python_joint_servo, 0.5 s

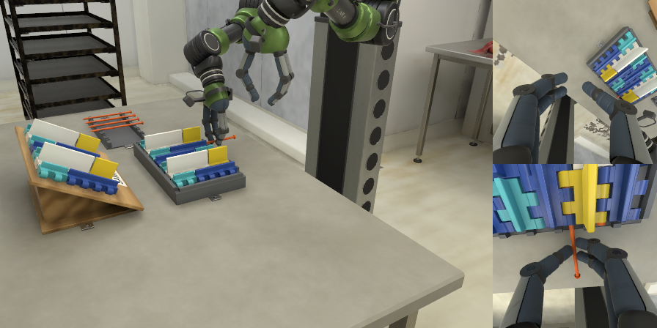R joints -23 -2 86 36 -65 113, 422 -10 43, -1 -1 -100, -17 -98 1, 2, tips 0 -11 145, 12 8 146, -12 9 146. L joints 13 2 113 39 -99 118, 483 240 232, 0 0 -100, 48 -88 0, 22, tips 0 20 145, 12 -19 147, -12 -19 147. Torso joints 826. Base. Camera 1066 879 482, -58 -69 -42, -77 64 1
right.servo_j([-0.407, -0.040, 1.504, 0.633, -1.131, 1.977])
right.gripper.move(0.002)
right.move_thumb(0.000, -0.011, 0.145)
right.move_index(0.012, 0.008, 0.146)
right.move_middle(-0.012, 0.009, 0.146)
left.servo_j([0.219, 0.034, 1.976, 0.678, -1.737, 2.067])
left.gripper.move(0.022)
left.move_thumb(0.000, 0.020, 0.145)
left.move_index(0.012, -0.019, 0.147)
left.move_middle(-0.012, -0.019, 0.147)
torso.move(0.826)
base.move(0.000, 0.000, 0.000)

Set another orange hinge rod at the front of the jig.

right.servo_j([-0.516, -0.178, 1.646, 0.603, -1.064, 2.073])
right.gripper.move(0.021)
right.move_thumb(0.000, -0.020, 0.145)
right.move_index(0.012, 0.019, 0.146)
right.move_middle(-0.012, 0.018, 0.146)
left.servo_j([0.219, 0.033, 1.978, 0.678, -1.737, 2.067])
left.move_middle(-0.012, -0.020, 0.147)
